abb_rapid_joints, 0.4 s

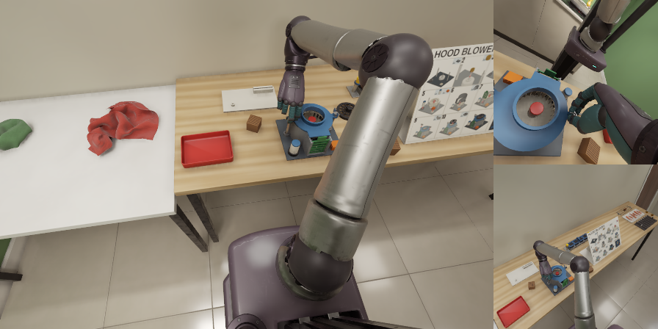R joints 29 49 37 69 -14 108 -158, 499 -66 103, -5 1 -100, -97 25 5, 3, tips 17 38 124, 22 53 122, 7 59 125, -10 40 60, -21 39 54. Torso joints 655. Base. Camera 11 145 645, 51 -7 -86, -13 -99 0
MoveAbsJ [28.8,49.3,37.3,68.6,-14.2,108.3,-157.9], vmax, fine, tool0;
g_MoveTo 3.1;
Set_thumb [17.2,37.9,123.8];
Set_index [22.4,52.9,122.4];
Set_middle [6.9,59.0,124.9];
Set_ring [-9.8,39.6,60.3];
Set_little [-21.2,39.5,54.4];
Set_torso [655.2];
Set_base [0.0,0.0,0.0];

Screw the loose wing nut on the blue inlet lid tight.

MoveAbsJ [42.2,39.6,32.5,83.3,15.6,81.6,-121.9], vmax, fine, tool0;
g_MoveTo 0.0;
Set_thumb [15.2,54.0,117.7];
Set_index [22.7,54.5,122.9];
Set_middle [5.9,48.9,121.3];
Set_ring [-9.7,41.3,56.5];
Set_little [-21.2,40.5,52.4];
Set_base [-0.1,0.1,0.0];
